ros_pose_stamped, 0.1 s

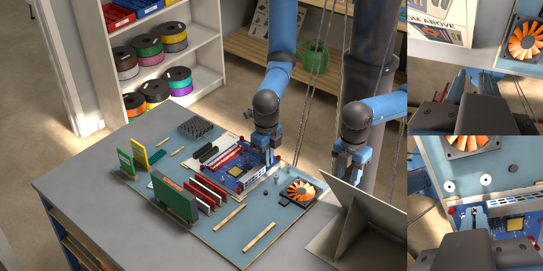R 356 -53 54, 0 0 -100, 100 1 0, 9. L 290 193 85, 0 0 -100, 1 -100 0, 38. Base. Camera 1231 686 1088, -51 -59 -63, -71 70 -9
right_pose: {position: {x: 0.3563, y: -0.0531, z: 0.0539}, orientation: {x: 0.705, y: 0.709, z: 0.002, w: 0.001}}
right_gripper: {position: 0.0087}
left_pose: {position: {x: 0.2903, y: 0.1934, z: 0.0846}, orientation: {x: 1.000, y: 0.007, z: -0.002, w: 0.002}}
left_gripper: {position: 0.0377}
base: {forward: 0.0000, left: 0.0000, turn_left: 0.000}

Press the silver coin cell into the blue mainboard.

right_pose: {position: {x: 0.3562, y: -0.0531, z: 0.0539}, orientation: {x: 0.705, y: 0.709, z: 0.002, w: 0.001}}
right_gripper: {position: 0.0000}
left_pose: {position: {x: 0.2903, y: 0.1932, z: 0.0845}, orientation: {x: 1.000, y: 0.007, z: -0.002, w: 0.002}}
base: {forward: 0.0001, left: -0.0002, turn_left: -0.001}
